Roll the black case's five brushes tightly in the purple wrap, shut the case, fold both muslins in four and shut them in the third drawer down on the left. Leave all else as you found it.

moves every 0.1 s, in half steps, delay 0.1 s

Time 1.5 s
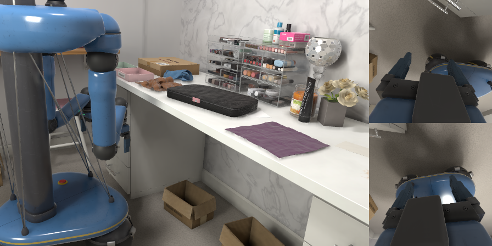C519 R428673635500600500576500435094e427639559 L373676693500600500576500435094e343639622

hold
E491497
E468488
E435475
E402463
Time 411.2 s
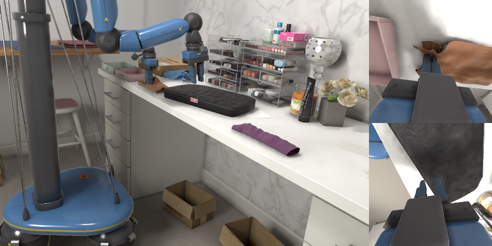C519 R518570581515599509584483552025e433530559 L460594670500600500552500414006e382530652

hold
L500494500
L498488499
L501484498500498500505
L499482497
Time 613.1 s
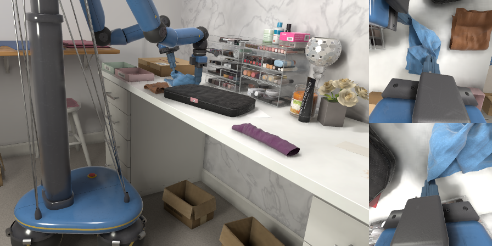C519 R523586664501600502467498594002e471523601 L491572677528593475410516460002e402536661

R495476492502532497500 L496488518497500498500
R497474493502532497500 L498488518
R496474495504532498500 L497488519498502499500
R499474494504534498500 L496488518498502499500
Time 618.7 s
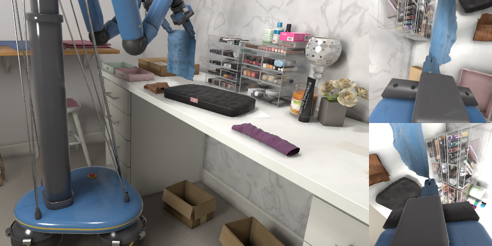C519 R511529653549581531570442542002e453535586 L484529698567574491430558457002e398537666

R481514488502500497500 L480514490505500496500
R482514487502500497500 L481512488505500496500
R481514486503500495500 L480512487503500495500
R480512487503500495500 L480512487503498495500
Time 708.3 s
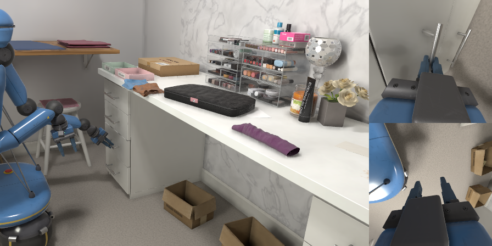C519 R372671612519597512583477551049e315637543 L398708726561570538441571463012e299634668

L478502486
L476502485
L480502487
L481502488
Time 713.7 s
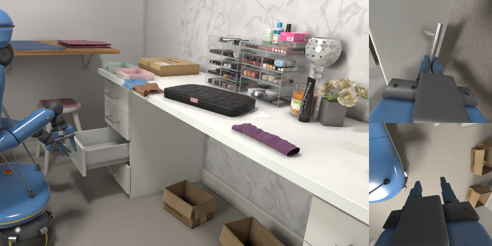C519 R372671611519597512583477551049e315637543 L343708691560570539441571462012e241633639

L485502493
L485502493
L485502493
L485502493
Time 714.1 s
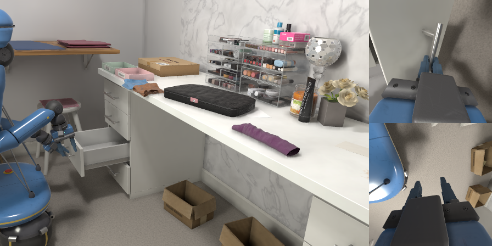C519 R372671611519597512583477551049e315637543 L341708690560570539441571462012e240633639

L485502493
L484502492
L485502490
L486502492
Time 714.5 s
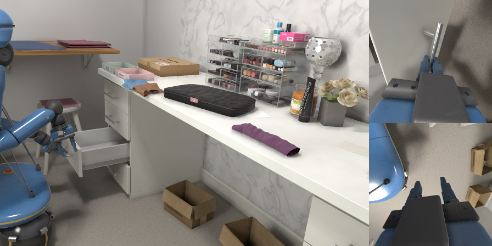C519 R372671611519597512583477551049e315637543 L339708688560570539441571462012e237632638

L485502493
L485502493
L485502490
L486502492
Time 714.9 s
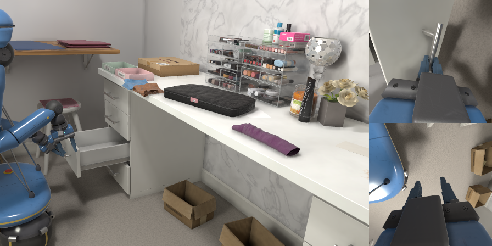C519 R372671611519597512583477551049e315637543 L337708687560570539441571462012e235631638

L486502492
L486502492
L486502492
L486502492
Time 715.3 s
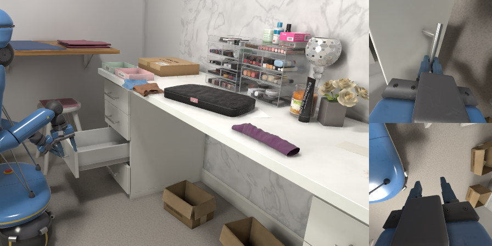C519 R372671612519597512583477551049e315637543 L335708686560570539441571462012e233630638

L486502492
L486502492
L486502492
L486502492
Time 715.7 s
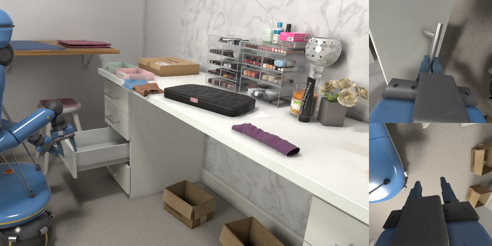C519 R372671611519597512583477551049e315637543 L333708684560570539441571463012e231629638

L486502492
L485502490
L485502490
L486502492
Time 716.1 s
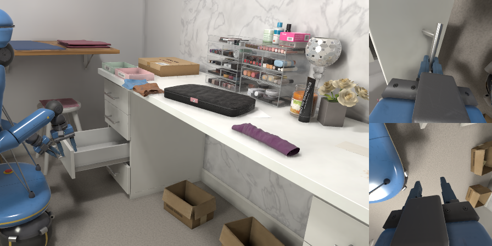C519 R372671611519597512583477551049e315637543 L330708683560570539441571462012e229628638

L486502492
L486502492
L486502492
L486502492
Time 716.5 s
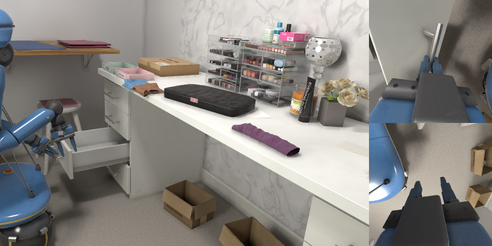C519 R372671611519597512583477551049e315637543 L328708682560570539441571462012e227627639

L486502489
L487502490
L488502493
L492502495
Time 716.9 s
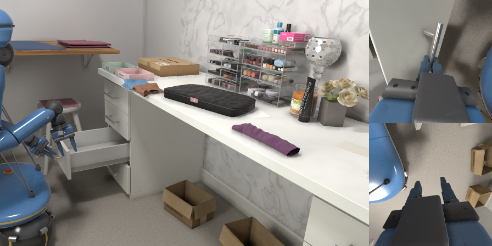C519 R372671612519597512583477551049e315637543 L326708680560570539441571463012e225626640

hold
hold
L500500500500500500500
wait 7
L500500500500500500528
hold
hold
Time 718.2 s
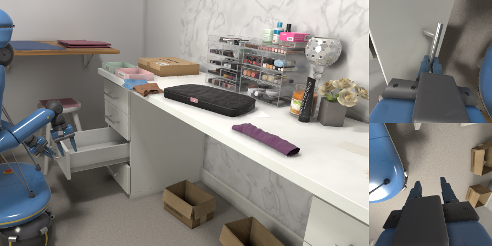C519 R372671611519597512583477551049e315637543 L326708680560570539441571462012e224625641

hold
hold
hold
hold
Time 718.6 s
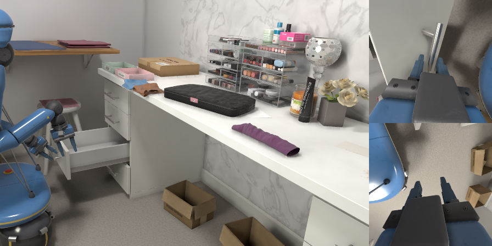C519 R372671611519597512583477551049e315637543 L326708680560570539441571462040e224626641

hold
R515490502501500498500 L485484490497502501500
R531482503503500495500 L472470480
R537478504503500495500 L468466480497502501500
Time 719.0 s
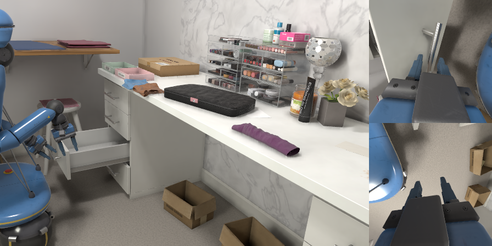C519 R374669612520597513583476551049e315637544 L323706679560571538440571462040e223624640

R537476504501500494500 L473462483500502500505
R539472501503500492500 L489450488500502500500
R540466499506500490500 L506438494
R544464497506500490500 L512432496
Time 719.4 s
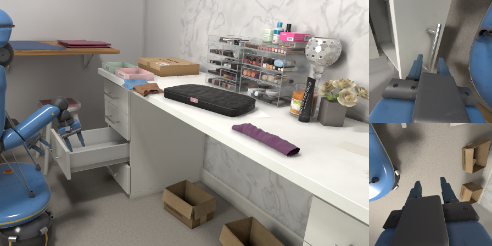C519 R383664612525596516581470550049e317638549 L319696675560571536440570462040e214619645

R544464497506500490500 L513432494
R544464497506500490500 L512434496
R544462497506502490500 L513434499
R543462499505502489500 L514432497
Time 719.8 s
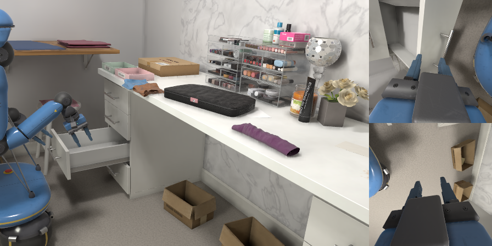C519 R393655612532592520579462548049e320639553 L322681674560571536439570462045e210616649

R542464498504500490505 L517432496501500498510
R538462500506500490500 L533438492502500497500
R534460502507500488500 L550442489503500495500
R530460505507500488500 L558442487504500493500
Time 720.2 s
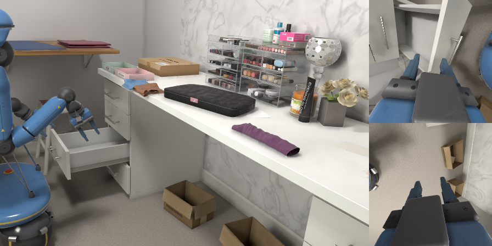C519 R401647612540589524576453546050e324639558 L328666673561570537441571463055e211617654

R530462505507500488500 L559442485505500492500
R530462505507500488500 L557442484505500492500
R530460505507500488500 L556444486504500493500
R531460503506500487500 L558444487504500493500
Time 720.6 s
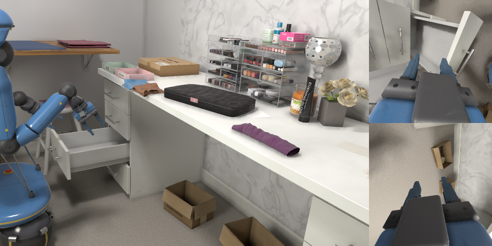C519 R408638613547583529571444543054e328639561 L341653669565565539445576466055e223625661

R529460502505500489500 L559442485505500492500
R528460504507500488500 L557442484505500492500
R530460505507500488500 L556442486504500493500
R530460505507500488500 L556442486504500493500
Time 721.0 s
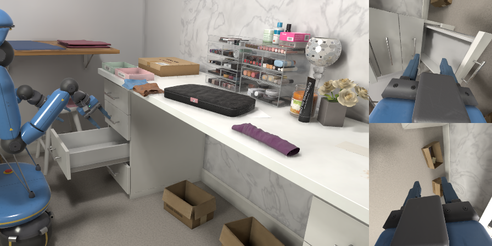C519 R415630613555577533566436540054e333639563 L354641666569560541449580468055e238633660

R529460502507500488500 L557444484505500492500
R529458502507500488500 L559444485505500492500
R528460504507500488500 L558442487504500493500
R530460505507500488500 L556442486504500493500
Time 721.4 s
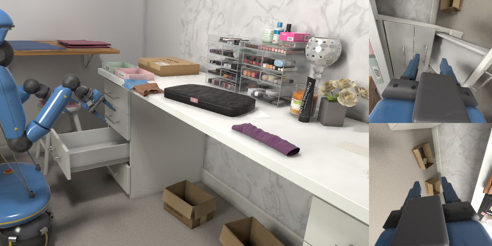C519 R422620614561570538559428536054e338639566 L366628663572554543454584471055e256638656

R530460505506500490500 L556442486504500493500
R528460504507500488500 L556442486504500493500
R528460504507500488500 L557444484505500492500
R525462506508500486500 L562450480506500490500
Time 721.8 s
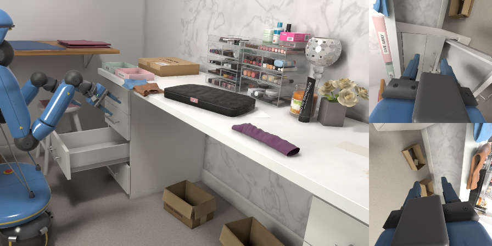C519 R428612615567562541553421532054e344638569 L379615660575549545458587474055e276639651

R519464507511500483500 L569458477506500490500
R517464506511500483500 L573460477506500490500
R517466506511500483500 L574460476506502490500
R516466508511500483500 L573462475506502490500
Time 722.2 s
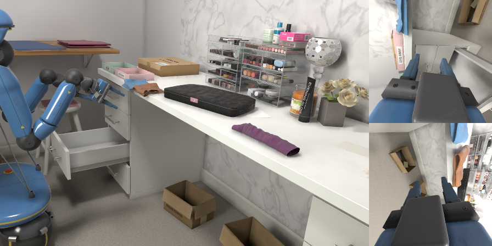C519 R433604616573550545543414526054e346637569 L395605655578541548465591478055e292637646

R516466508511500483500 L571462476505500489500
R516464508511500483500 L571460476505500489500
R516466508509502482500 L571460476506500490500
R516466508509502482500 L571460476506500490500
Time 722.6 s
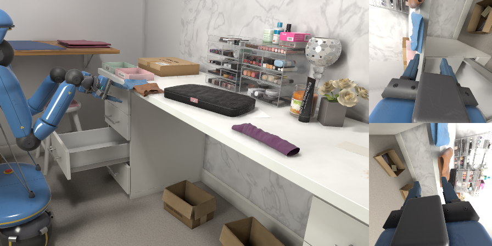C519 R436596618579537549531407519054e346637569 L411597649581533549472594482055e306632640

R515468507511500483500 L566464478506502490500
R508480503 L540478485
R502494501502500497500
hold
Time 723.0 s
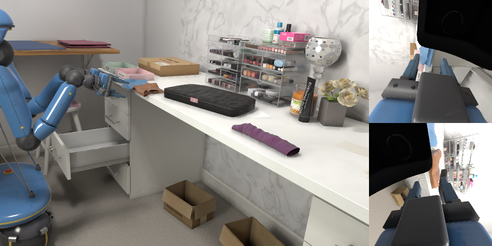C519 R439591619582526550523404514054e345637569 L422591645582527550477596486055e316626637

hold
hold
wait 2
R499498497
hold
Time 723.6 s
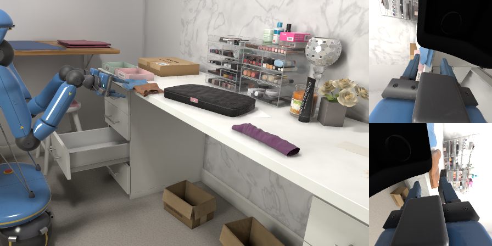C519 R439591619583526550522403514054e345638569 L422591646583527550477596486055e316626637

hold
hold
R512502507500500500505 L512502507500500500505
R522506514 L525504513
R527508517 L530506516501498498500
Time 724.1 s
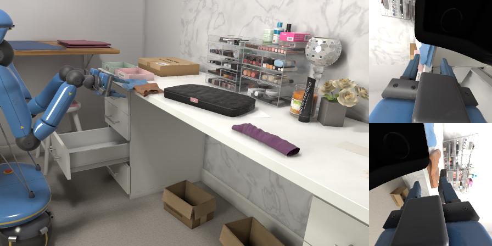C519 R440591620583526550522403514054e346637569 L423591646583527550477596486055e316626637

R527506517 L530506516
R525506516 L528506515
R525504516 L527506517
R525504516 L527506517
